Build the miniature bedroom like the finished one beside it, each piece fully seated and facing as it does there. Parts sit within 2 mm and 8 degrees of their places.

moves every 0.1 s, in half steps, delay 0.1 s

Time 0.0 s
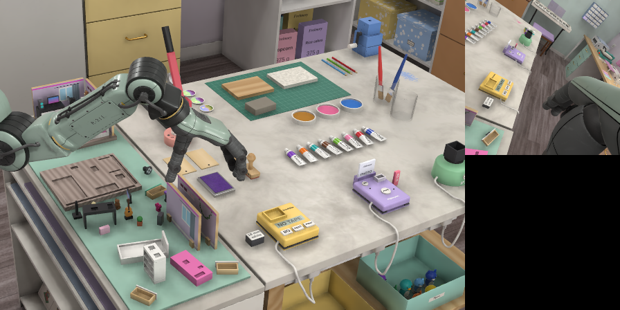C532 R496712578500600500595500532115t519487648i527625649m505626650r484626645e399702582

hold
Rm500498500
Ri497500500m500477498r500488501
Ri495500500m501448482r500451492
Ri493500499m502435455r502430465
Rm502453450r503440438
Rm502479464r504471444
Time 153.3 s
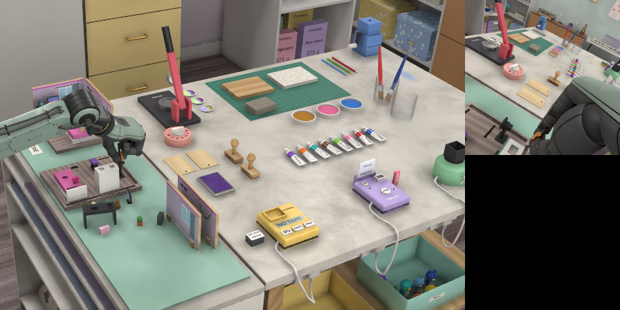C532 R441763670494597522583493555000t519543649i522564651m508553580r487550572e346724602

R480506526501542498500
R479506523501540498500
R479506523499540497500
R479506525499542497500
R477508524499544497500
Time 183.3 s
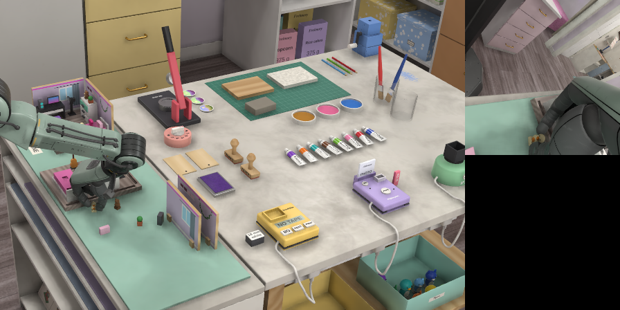C532 R425788650505597526407495538003t520541649i521572650m508553590r487548580e378695609

Rt500504500i500496500
Rt500501499i500498499m500500499
Rt500502499i500498499m500500497r500500498
Rt500504499i500496499m500499496r500500497
R500496500m500500496r500500496
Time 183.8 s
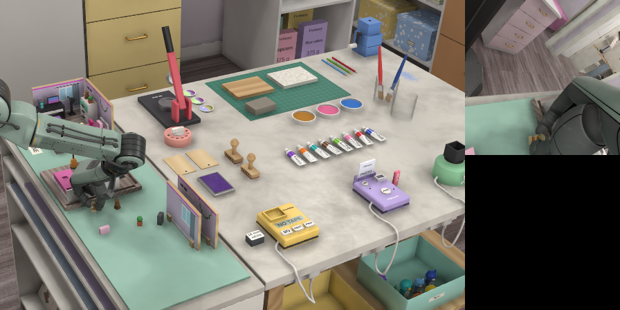C532 R425788650505597526407495538000t520542648i522570650m508553589r487548579e378695609

R500490500m500500497
R500490500m500500498r500501498
R502492501
R502494501
hold
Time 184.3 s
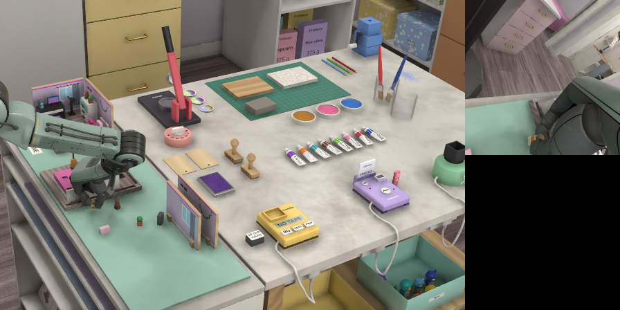C532 R425786650505597526407495538000t519543649i521569650m508553584r487549575e377695608

hold
R500482500500504500500
R499462502502512501500
R499450506502532501500
R499446511503552504500
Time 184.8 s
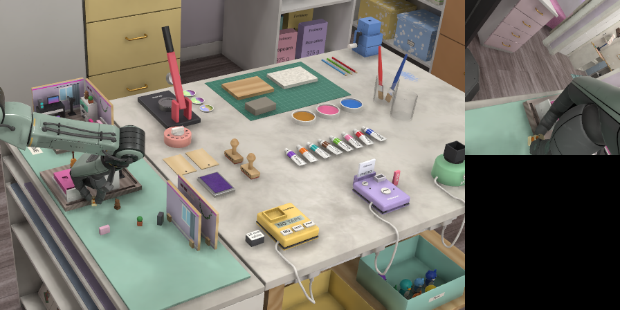C532 R425782650506596526409495541000t519543649i521569650m508553584r487549575e374697607

R499446515504568504500
R500448522507578504500
R498454530508582502500
R498460535508582502500
R497470537509576500500
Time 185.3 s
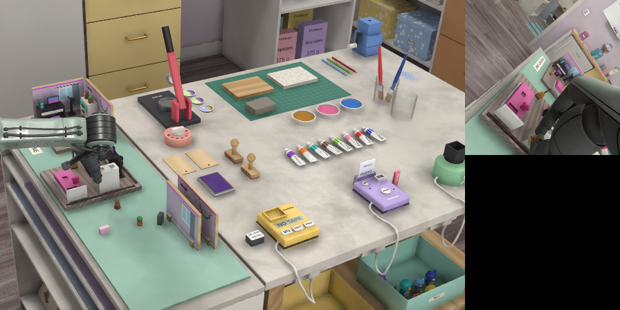C532 R426766656520596520459490591000t519543649i521569650m508553584r487549575e346704600

R495480538507570499500
R494488535505562498500
R493494528506550496500
R493498523506542496500
R492500521504540496500
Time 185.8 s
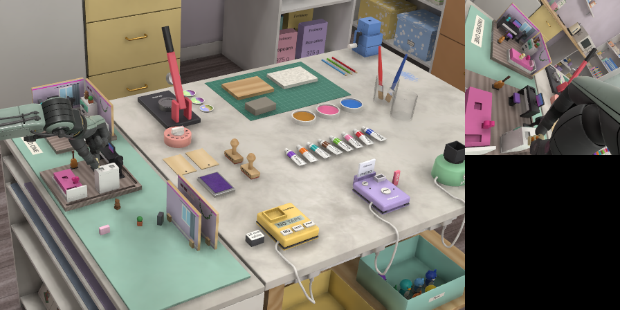C532 R425762665529595510515485598000t519543649i521569650m508553584r487549575e329704594

R492500521504538497500
R490502520504532497500
R490504515504528497500
R488506512502526496500
R489506513502526496500
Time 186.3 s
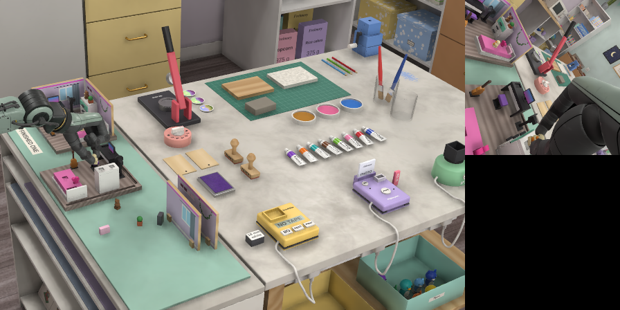C532 R423763669532595503543482589000t519543649i521569650m508553584r487549575e325703590

R489506513503526499500
R489506513503526499500
R488506510501526498500
R487506509501526498500
R485506508501528498500
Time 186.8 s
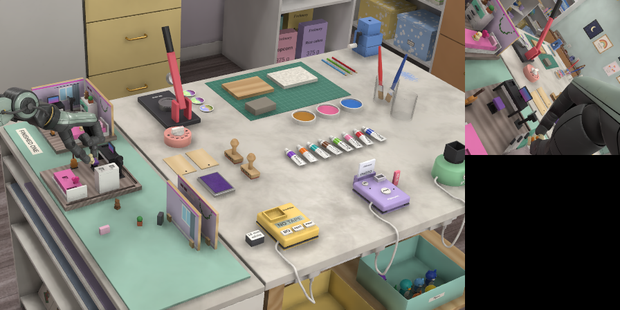C532 R420764672534594496563480575000t519543649i521569650m508553584r487549575e326703586

R486506506502528496500
R486504506502528496500
R485504508501528498500
R480508508501532498500
R472514506501540498500
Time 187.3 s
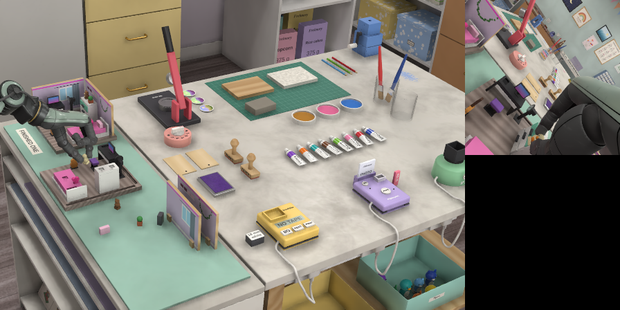C532 R415766674534593487582477553000t519543649i521569650m508553584r487549575e331704588

R468516506501548498500
R465518503500550496500
R460522500499548497500
R459526497499540497500
R469530496498522499500
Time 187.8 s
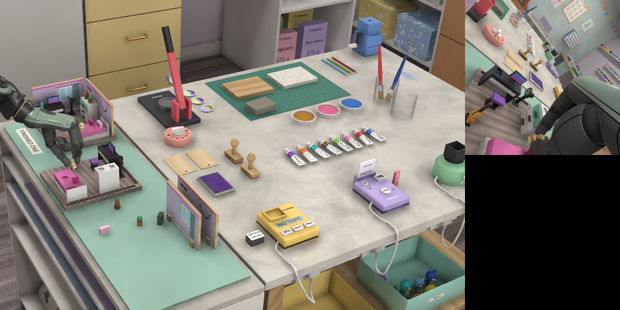C532 R406770674530592475595474517000t519543649i521569650m508553584r487549575e337704598

R482528496499508502500
R492516498
hold
R500500500
hold
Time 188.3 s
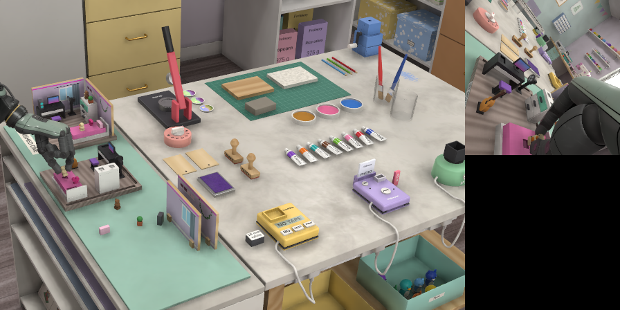C532 R401776673528592472596473507000t519543649i521569650m508553584r487549575e338704603

R500502500
R500506500499500502500
R502510501498498504500
R502508501
R500504500502500501500
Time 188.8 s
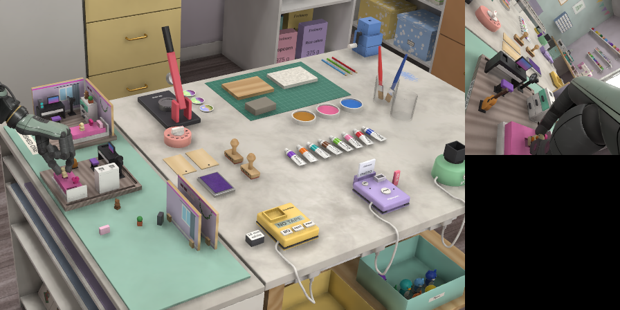C532 R401777673527592472596475508000t519543649i521569650m508553584r487549575e338704603

R497502501501500503500
R498502499502500510500
R505502498505500521500
R511504496507500526500
R511506496505500521500
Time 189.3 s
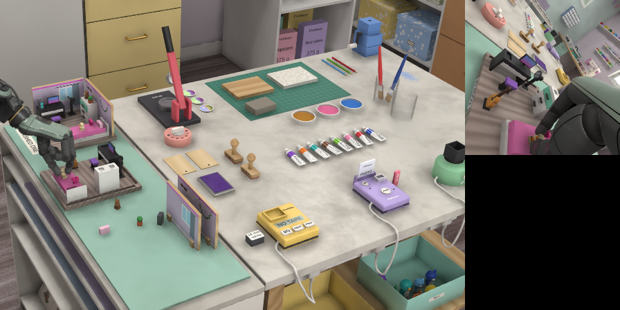C532 R401778673519595474598483508000t519543649i521569650m508553584r487549575e338704602

R507504499503500513500
hold
hold
Rt501503499m500500499r500500499
Rt500501500i500499500
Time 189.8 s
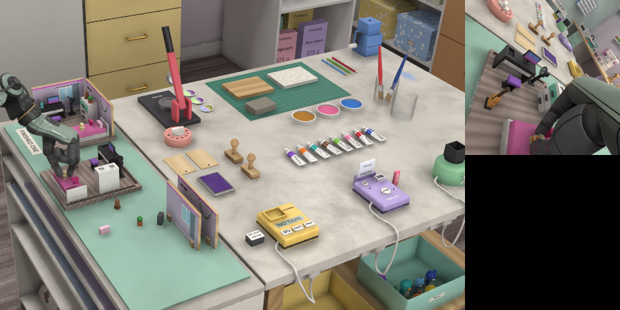C532 R402779673508597476600493507000t519543649i521569650m508553584r487549575e338704602

Rt500499500i500501500m500500501r500500501
Rm500500501r500500501
Rt500499500i500501500
Rt500499500i500501500
Rt500497500i499503500
Rt500494500i499506500m500500501r500500501
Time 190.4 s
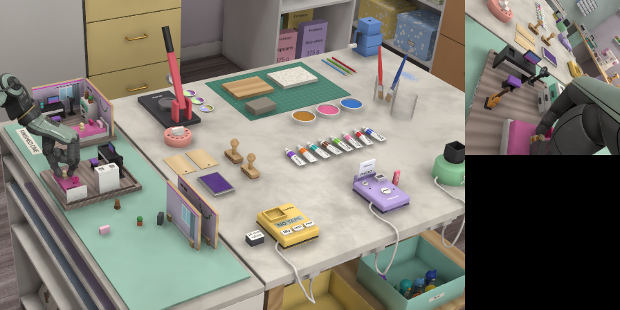C532 R402779673508597476599493507001t519541649i521571650m508553585r487549575e338704602

Rt500494500i499507500m500500502r500499502
Rm500500503r500499503
Rr500499503
Rm500500502
Rm500500502
R503486499500502500500r500500501
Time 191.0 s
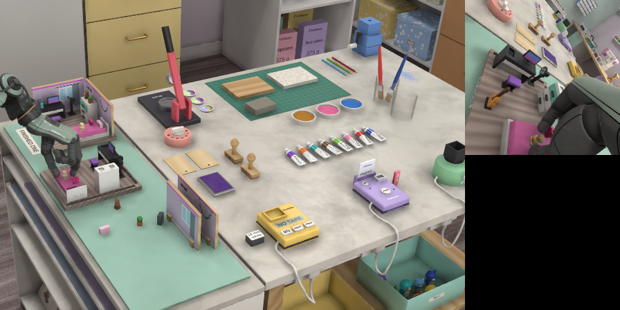C532 R402779673508597476599493507011t519535649i520578650m508553588r487548579e338704602

R506466496500504500500
R521450488500514500500
R539440479499526502500
R561450472499538502500
R579470463497546501500
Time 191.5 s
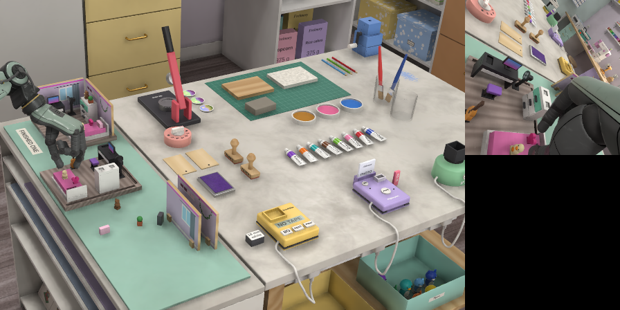C532 R409767670504597476600494493011t519535649i520578650m508553589r487548580e340704605

R589488460497550501500
R590502458497550501500
R586518458497548501500
R580532460498546499500
R563546467498538499500
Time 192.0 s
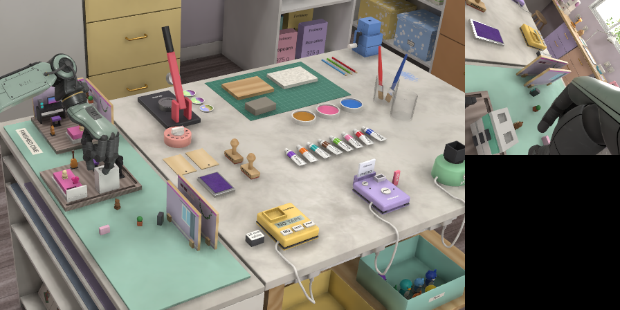C532 R429767660492597476588496453011t519535649i520578650m508553589r487548580e352701617

R542558478498526499500
R523554489498514499500
R509540496
R501522498
R501508498501500498500
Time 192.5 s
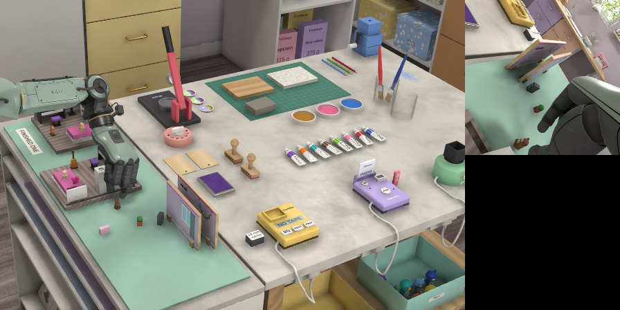C532 R440780654486596477576495435011t519535649i520578650m508553589r487548580e365696627

hold
R500500500
hold
R499508502
R499518502
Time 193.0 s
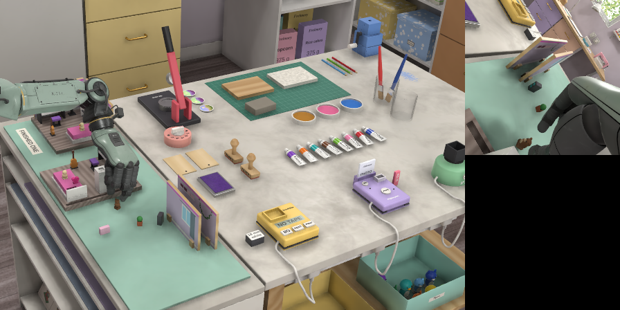C532 R440781654487596477576495435011t519535649i520578650m508553589r487548580e365696627

R499524502
R500526500
R500522500
R500516500
R500508500
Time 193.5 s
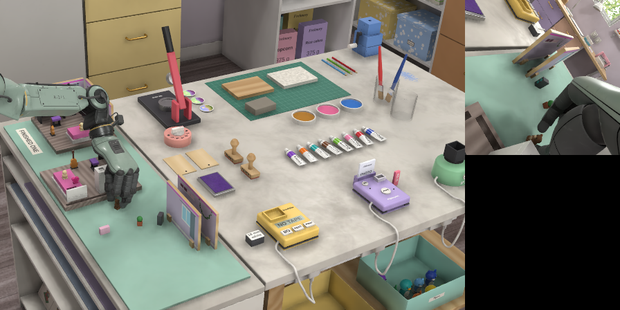C532 R440787654487596477576495435011t519535649i520578650m508553589r487548580e367694629

hold
hold
Rt501503500i501496500
Rt501506500i501494500
Ri501494500
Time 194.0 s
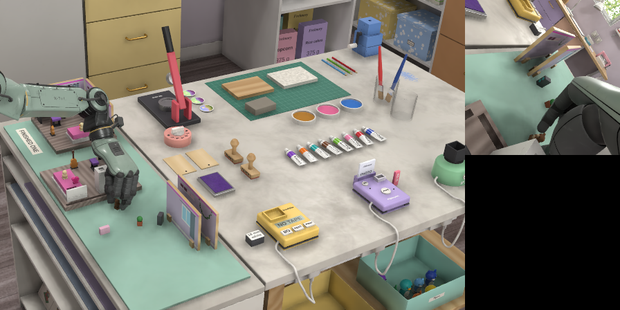C532 R440788654487596477576495435009t519536649i521576651m508553589r487548580e368694630

Rt500505500i500494500
Rt500505500i501494500
Ri501494500
Rt500502499i500496499
Rt500503498i500496498m500500498r500501498
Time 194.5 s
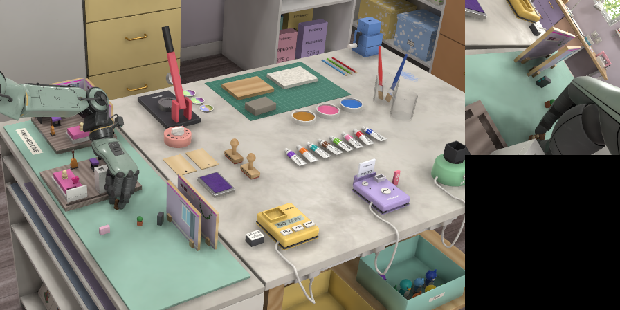C532 R440788654487596477576495435001t520541649i522570651m508553589r487548580e368694630

R500500500m500500496r500500497
R500494500r500500496
R500490500m500500497r500500497
R500490500
R500492500
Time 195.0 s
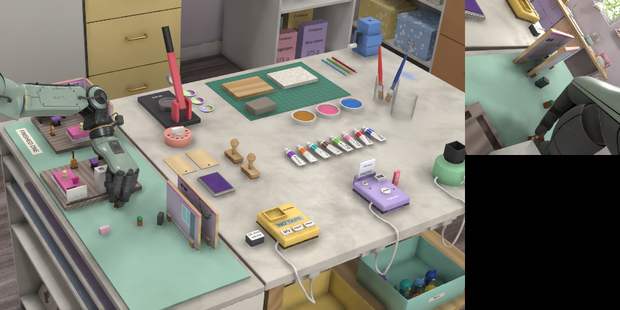C532 R440786654487596477576495435000t519542648i522569650m508553585r487549575e367694629

hold
hold
R499484502498494499500
R498464504496486498500
R494450508496472496500
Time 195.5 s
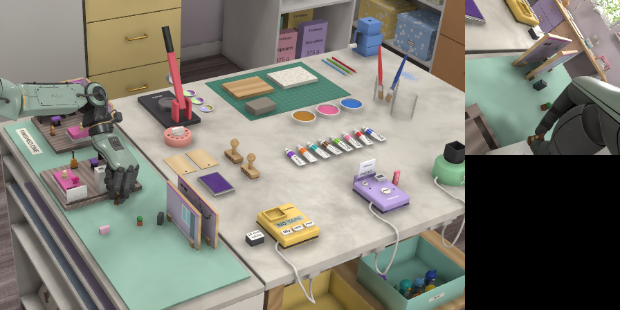C532 R440783655488596476578494437000t519542648i522569650m508553585r487549575e366695628

R490442515493458492500
R486440524490446488500
R483444534491436487500
R480454546492434485500
R477464551494438486500t501503500m500500499r500501499
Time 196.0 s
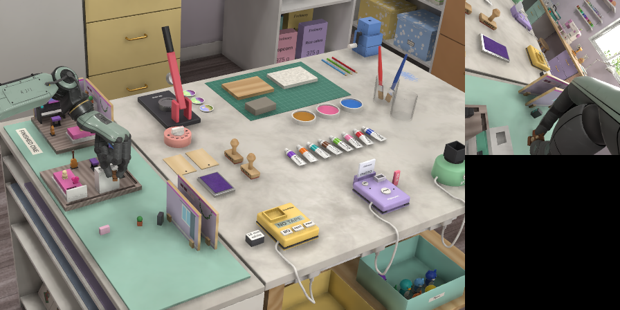C532 R437768661511594469597483481000t519542648i522569650m508553585r487549575e351702615

R476476553497448487500
R480488548499460488500
R487506536499476493500
R494518521501490498500
R498514513502496501500
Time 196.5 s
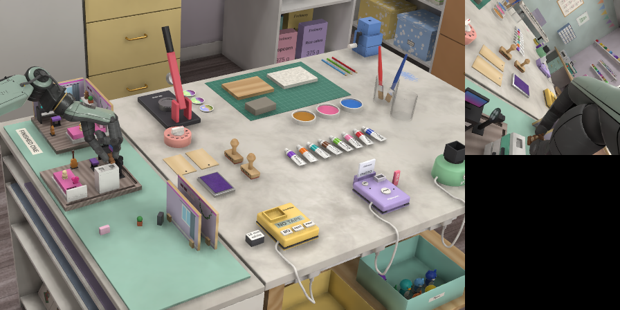C532 R433764673531591473595473517000t520542649i522569650m508553584r487550574e342704607

R498506504
hold
hold
R502504501499500502500
R502508501498502504500
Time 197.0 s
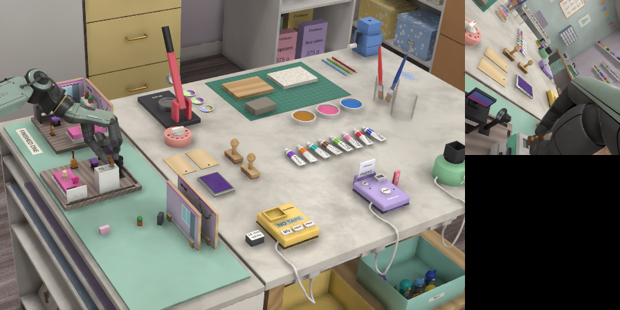C532 R433766674530592474595474518000t520542649i522569650m508553584r487550574e343704608

R502508501
R500506500499500502500
R497504501499500502500
R497502501502500505500
R504502497503500517500
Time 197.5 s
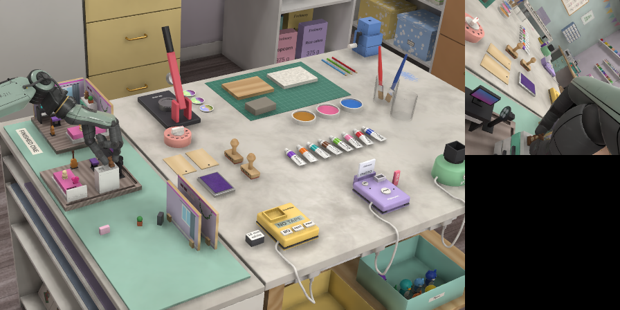C532 R433768674528592473596476517000t520542649i522569650m508553584r487550574e343703609

R511504496505500527500
R512504499506500523500
R509504500505500516500
hold
hold
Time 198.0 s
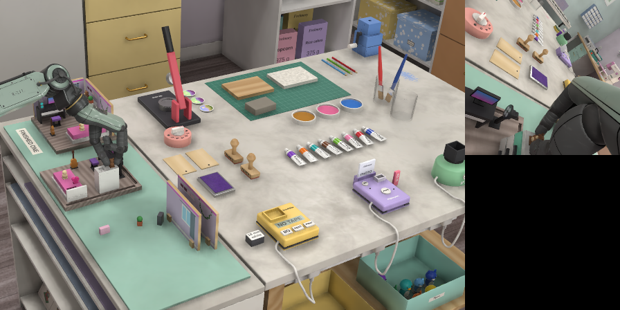C532 R434769674511597477598493517000t520542649i522569650m508553584r487550574e346703610

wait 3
Rt501501500i500499500
Rt500501500i500501500
Rt500499500
Ri500501500
Rt500498500i500501500
Ri500502500
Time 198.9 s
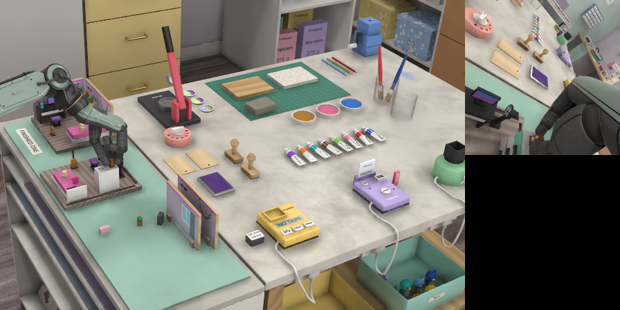C532 R434769674511597477598493517002t519541649i522570650m508553584r487550574e346703610

Rt500495500i499505500
Rt500493500i499508500m500500502r500499503
Rm500500503r500499504
Rr500499504
Rt500498500m499500503r500500503
hold
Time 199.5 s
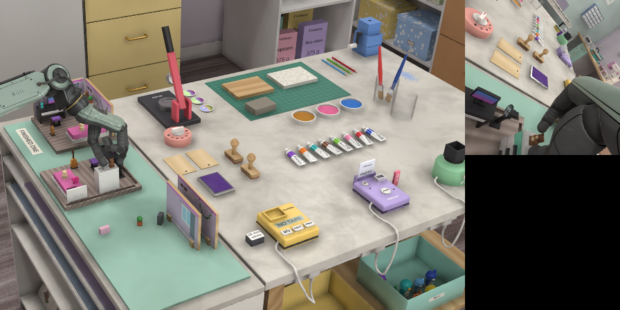C532 R434769674511597477598493517012t519534649i521578650m508553587r487549578e346703610

R501492498500498500500m500500502
R502474496500494500500
R508464484499484502500m500500501
R516466468499468502500t500501500
R522476460500460500500
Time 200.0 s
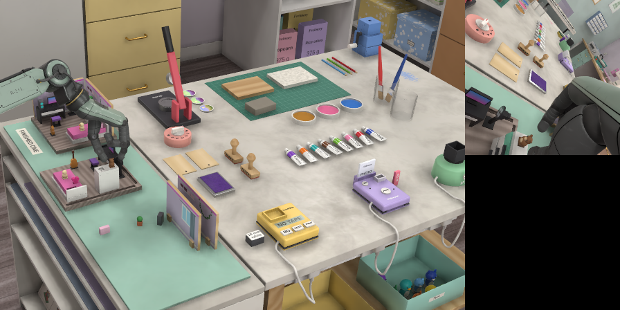C532 R436762671513597478595494530013t519533649i521579650m508553589r487549580e344704606

R522494460500460500500
R519508462500462500500
R518512464500462500500
R518512469500462500500
R517514470498464499500
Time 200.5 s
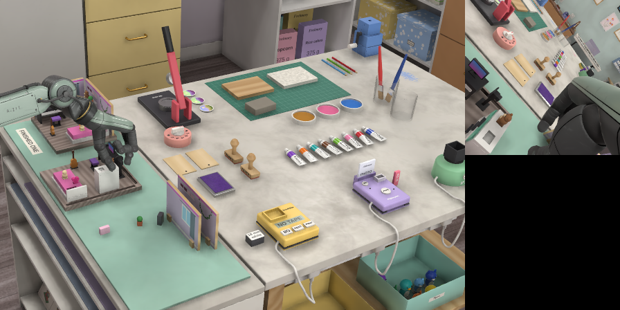C532 R441763661519597484580494560012t519534649i521579650m508553589r487549580e339704600

R514518471498464499500
R513518473500464500500
R515516474500464500500
R516518472500464500500
R516520472500464500500
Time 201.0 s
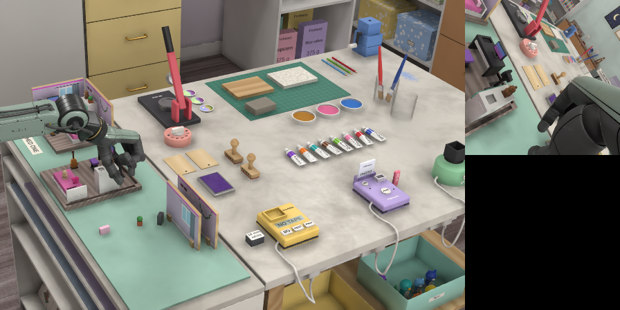C532 R446768654524597491554495584012t519534649i521579650m508553589r487549580e340704599

R516518472498464499500
R518520469498462499500
R520524463500458500500
R521526461500456500500
R525528459498460499500
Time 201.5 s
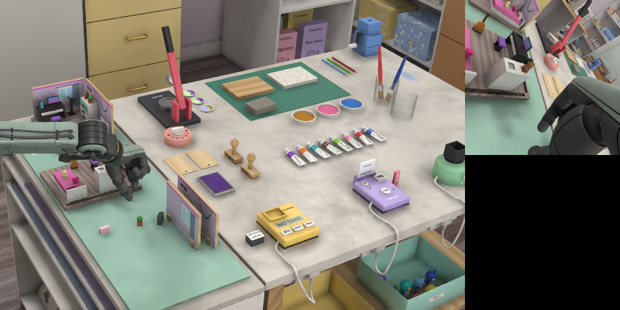C532 R451774645526596500520494598012t519534649i521579650m508553589r487549580e350703600

R526530457497464501500
R521530466499478502500
R512528479500492500500
R504518491
R502504496
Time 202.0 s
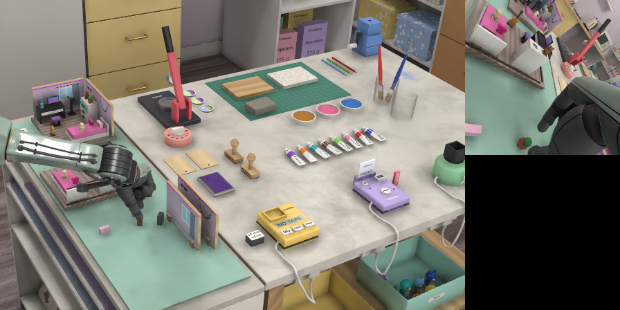C532 R456782637526596506498495600012t519534649i521579650m508553589r487549580e365700599

hold
hold
R499514502497498501500
R498528504497496501500
R498528504
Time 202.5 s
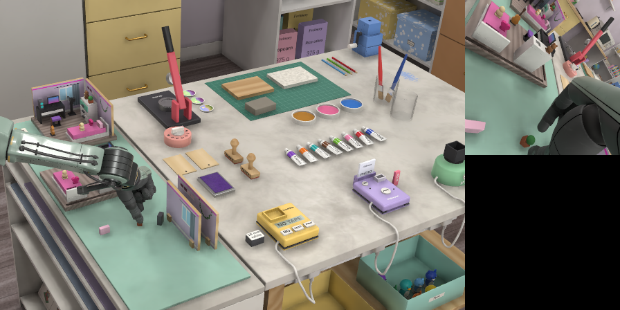C532 R456784637525597505497496600012t519534649i521579650m508553589r487549580e366700599

R499520502
R500512500
hold
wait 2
Rt500504500i500496500
Rt500505500i500495500
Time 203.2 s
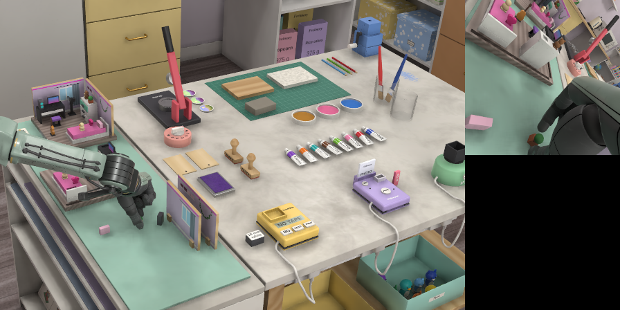C532 R456788637525597505496496600012t519534649i521579650m508553589r487549580e369699599

Rt500505500i500495500
Rt500505500i501495500
Rt500504500i501495500
Rt500505500i501495500
Rt500502499i500498499
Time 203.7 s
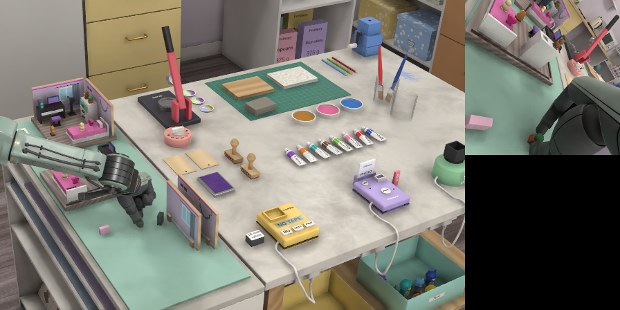C532 R456788637525597505496496600002t519541649i522572651m508553589r487549580e369699600

Rt500503499i500497499m500500498r500500498
R500498500m500500496r500500497
R500492500t501504499i501495499r500500496
R500490500m500500497
R500490500
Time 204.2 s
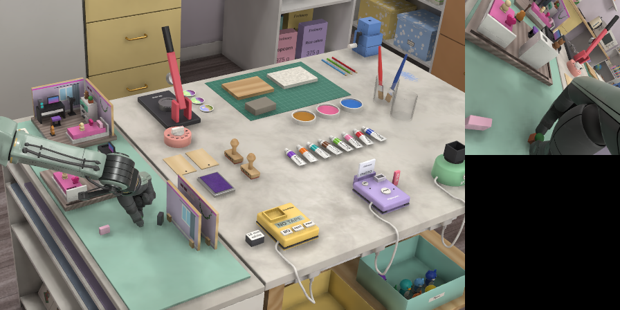C532 R456787637525597505496496600002t519541649i521571650m508553586r487549577e368699599

R500492500
hold
hold
hold
R491486509501498498500
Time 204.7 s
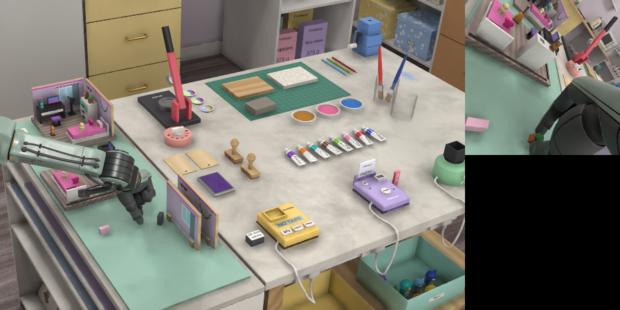C532 R456786637525597505496496600002t520541649i522570650m508553585r487549575e368699599

R480470522503494499500
R464462536504486497500
R450458551507476495500
R441456560511468492500
R438452563513462491500
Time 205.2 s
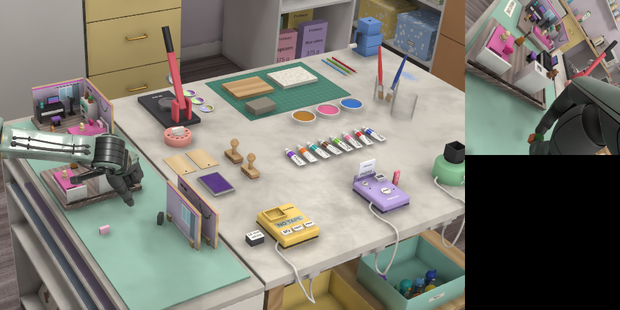C532 R445775649528595514479492597002t520541649i522570650m508553585r487549575e358702600

R438452563514460494500
R441454560516462495500
R445464557513468497500
R455476551510478498500
R469498536506488501500
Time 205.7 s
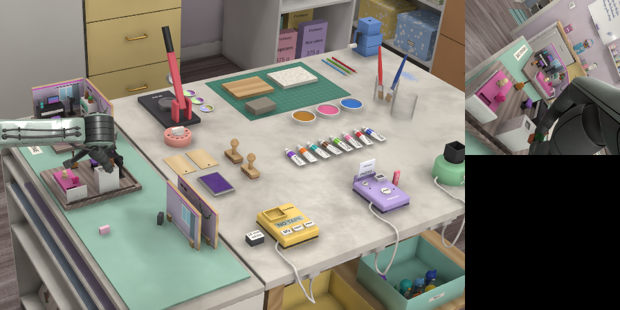C532 R430764666526591533450483585001t520541649i522570650m508553585r487549575e352703602

R481516520
R491514509502498501500
hold
hold
R501502503500502500500
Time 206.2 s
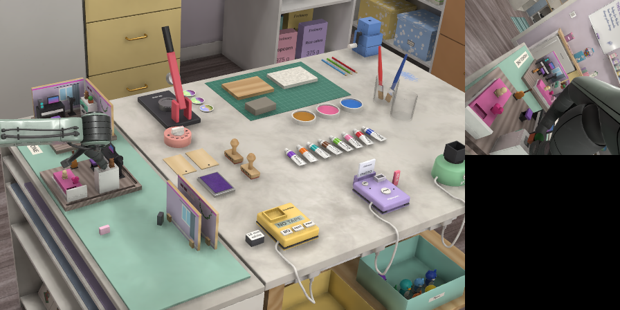C532 R427766668525590535448482584001t520541649i522570650m508553585r487549575e352703602

R500504504498504499500
R499504502
R500506500
R500506500
R500506500
